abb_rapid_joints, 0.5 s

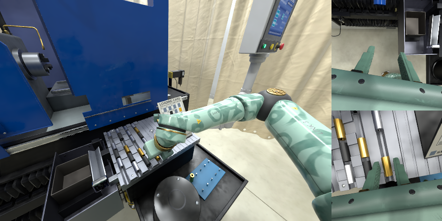R joints 118 40 -100 126 -139 90 -128, 529 -118 183, 45 10 -89, 21 -98 0, 28. L joints 126 82 -58 135 152 -133 104, 410 338 378, 50 0 -87, 0 -100 0, 50. Torso joints 167. Base. Head -23 29. Camera 233 -35 542, 81 -34 -48, -39 -92 0
T_ROB_R: MoveAbsJ [117.9,40.1,-100.4,126.1,-139.4,89.9,-128.5], vmax, fine, tool0;
T_ROB_R: g_MoveTo 27.9;
T_ROB_L: MoveAbsJ [125.5,81.5,-58.4,135.2,152.2,-133.3,104.0], vmax, fine, tool0;
T_ROB_L: g_MoveTo 50.0;
Set_torso [166.7];
Set_base [0.0,0.0,0.0];
Set_head [-22.9,28.6];

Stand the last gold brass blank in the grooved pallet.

T_ROB_R: MoveAbsJ [118.7,46.8,-90.9,128.5,-124.7,93.6,-122.0], vmax, fine, tool0;
T_ROB_R: g_MoveTo 30.9;
Set_base [0.0,0.1,0.0];
